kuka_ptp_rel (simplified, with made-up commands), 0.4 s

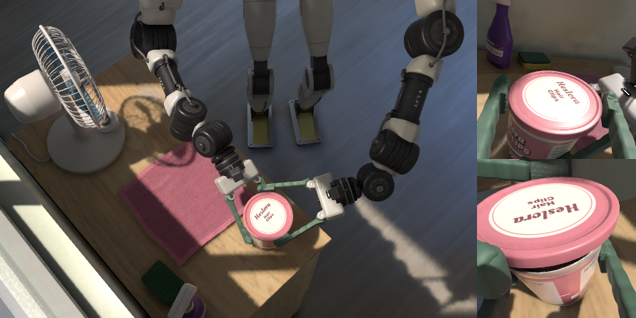R joints 51 19 -24 86 -27 -29 31, 754 -143 43, 76 46 -46, 52 -86 0, 98. L joints 92 0 -81 31 -20 43 -124, 756 -134 119, 18 -97 -19, -97 -21 14, 117. Torso joints 451. Camera 1212 -197 1379, -43 0 -90, 7 100 -3

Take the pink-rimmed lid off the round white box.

R: GRIP(94.0)
L: PTP_REL {A1 0.22, A2 0.69, A3 0.38, A4 1.56, A5 -0.13, A6 -0.86, A7 0.05}
L: GRIP(108.0)
